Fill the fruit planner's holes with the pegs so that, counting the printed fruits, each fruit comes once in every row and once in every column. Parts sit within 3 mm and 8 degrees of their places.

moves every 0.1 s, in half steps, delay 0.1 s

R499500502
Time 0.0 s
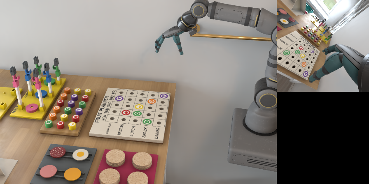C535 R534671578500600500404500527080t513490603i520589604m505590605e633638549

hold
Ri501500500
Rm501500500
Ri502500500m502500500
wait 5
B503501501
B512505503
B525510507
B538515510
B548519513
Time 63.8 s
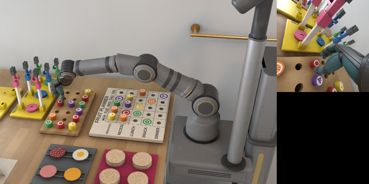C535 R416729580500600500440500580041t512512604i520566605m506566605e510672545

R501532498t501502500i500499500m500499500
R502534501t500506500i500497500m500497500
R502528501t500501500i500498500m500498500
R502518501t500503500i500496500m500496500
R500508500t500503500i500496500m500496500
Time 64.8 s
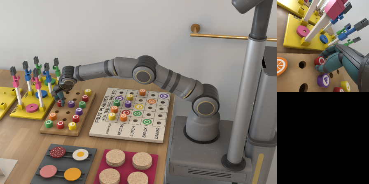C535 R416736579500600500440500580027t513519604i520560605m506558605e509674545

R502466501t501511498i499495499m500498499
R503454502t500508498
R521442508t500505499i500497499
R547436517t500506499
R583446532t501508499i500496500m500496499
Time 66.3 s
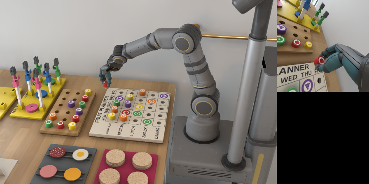C535 R472723600500600500441500581023t513522604i520558606m505557605e549641544

R583542529
R548546519
R523540510
R505526504
R500516500
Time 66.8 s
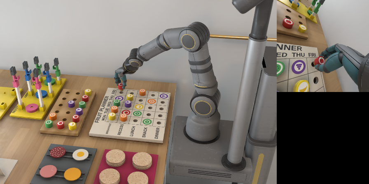C535 R483731604499600500442499581023t513522604i520558606m505557605e552640545

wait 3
R499500502
hold
hold
R498502499
R498504499
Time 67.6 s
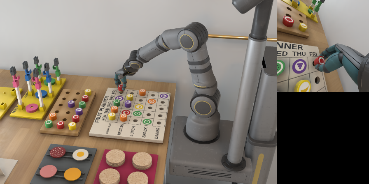C535 R483732604499600500442500581023t513522604i520558606m505557605e551640545

R497508498
R498510499
R498512499
R499514502
R499514502
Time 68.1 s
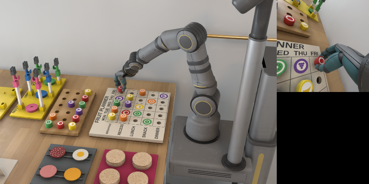C535 R482734604499600500442500581023t513522604i520558606m505557605e550641545

R499516502
R500512500t500508498i499495499m500497499
Rt500501500i500499500m500499500
Rt500499500i500501500m500501500
Rt500499500i500502500m500502500
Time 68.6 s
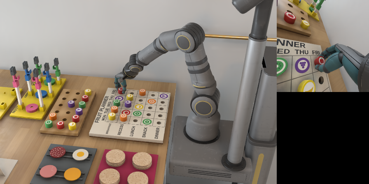C535 R482736604499600500442500581025t513520605i520559606m505558605e549641545

R499500502t500498500i500502500m500502500
Rt500498500i500503500m500503500
Rt500493500i500507500m500507500
Ri500506500m500506500
Ri500503500
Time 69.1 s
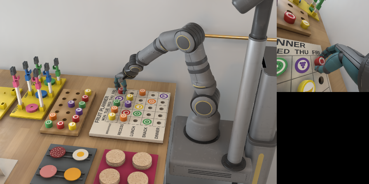C535 R482736604500600500442500581038t513515605i520565606m505565605e549641545

hold
R500498500
R500486500
R500468500
R493444500
R484426501
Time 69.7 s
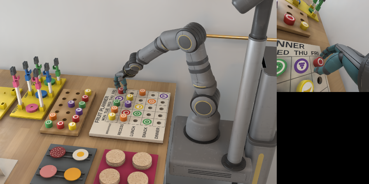C535 R482732604499600500442499581040t513513605i520566606m505566605e551640545

R458420503
R429424505
R399442505498498499500
R382462504
R385480504
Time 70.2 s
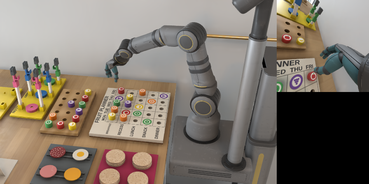C535 R468718605500600500441500581040t513513605i520566606m505566605e547642546

R398490503
R423496503
R446498502
R469500502
hold
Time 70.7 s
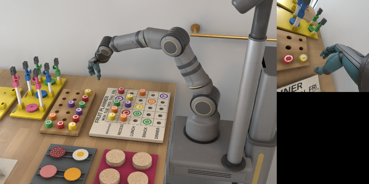C535 R452717605500600499441501581040t513513605i520566606m505566605e536647549

hold
hold
hold
B500502500
B500511500
B500524500
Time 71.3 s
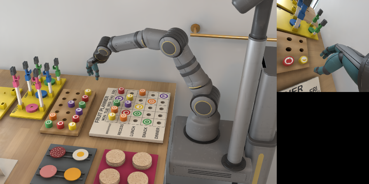C535 R451717604500600499441501581040t513513605i520566606m505566605e535648548

B501539500
R499498494 B501551500
B501560500
B501564500
B501564500
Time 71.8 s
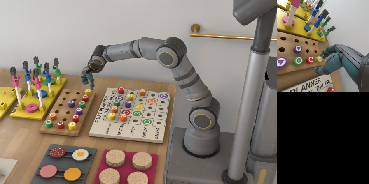C535 R447717578500600500441500581040t513513605i520566606m505566605e531648522

B501560500
B501553500
B500542500
B500528500
B500513500
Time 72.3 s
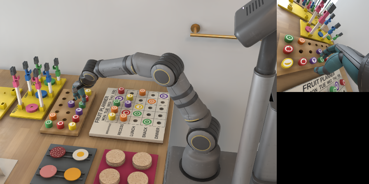C535 R443717554500600500441500581040t513513605i520566606m505566605e526648498

R501500506
hold
hold
hold
hold
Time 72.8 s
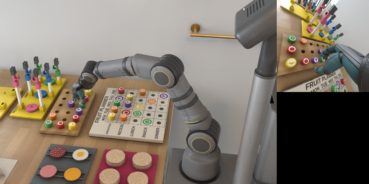C535 R443717553500600500441500581040t513513605i520566606m505566605e526648498

hold
R490500500
R477500500
R453502503
R430502503
R402510504500498500500
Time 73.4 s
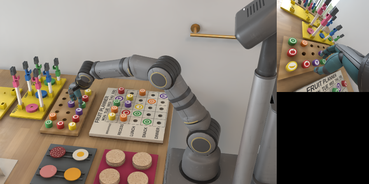C535 R437717554500600499441501581040t513513605i520566606m505566605e522651499

R382516504
R379532505
R389544505
R422554501
R454554501
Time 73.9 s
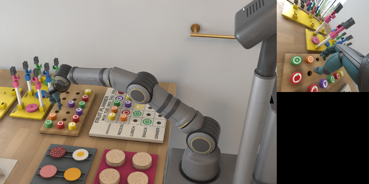C535 R414723554501600499440501580040t513513605i520566606m505566605e504672505

R480542500
R493528502
R499514502
hold
hold
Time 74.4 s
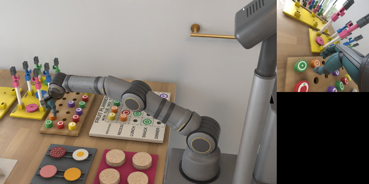C535 R412730554500600499440501580040t513513605i520566606m505566605e502677505

hold
R502510501t500503500i500498500m500499500
R502522504t500508499i500496499m500497499
R502532504t500503500i500498500m500499500
R502534501t500506499i500497499m500497499
R500528500t500501500i500498500m500499500
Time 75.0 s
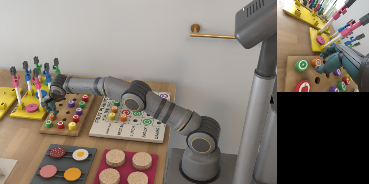C535 R412733555500600500440500580033t513518604i520563605m505565605e502677505

R500518500t500503500i500495500m500496500
Rt500503501m500496501
Rt500503500i500496500
Rt500499500m500496500
Ri500501500m500495500
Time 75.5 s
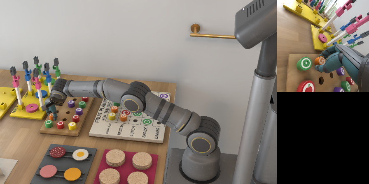C535 R412736555500600500440500580026t513520605i520559605m505560605e501678505

R500492500i500501500m500495500
R500482500t500503500i500499500m500500499
R500466500t501509498i500496499m500499499
R504454501t501510498i499495499
R522440504t500507498i499497499m500497499
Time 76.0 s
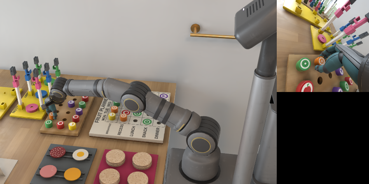C535 R412733555500600500440500580024t513521604i520558605m505558605e502677505

R548436506t500507499i499496500m500496499
R585446513t500508498i500495499
R615466516t500509498
R636484519t500510498i499494499m500494499
R643494519t501511498m500494498
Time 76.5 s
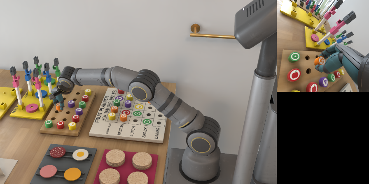C535 R426723557500600500440500580024t512521604i520558605m505558605e514658502

R644500520t501512497i499493498
R644502520t501514496m500493497
R644502520
R644502520
R643502519m499494498
